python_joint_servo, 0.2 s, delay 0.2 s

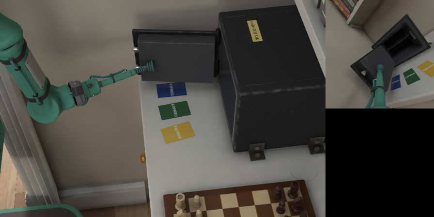R joints 68 -9 78 101 31 -96 -121, 264 -540 943, 34 -94 0, -82 -29 -50, 40. Torso joints 532. Camera -790 -514 2021, 64 -3 -77, -10 -99 -5
arm.servo_j([1.187, -0.164, 1.366, 1.768, 0.549, -1.676, -2.118])
arm.gripper.move(0.040)
torso.move(0.532)

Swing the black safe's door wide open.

arm.servo_j([1.169, -0.162, 1.367, 1.764, 0.561, -1.673, -2.121])
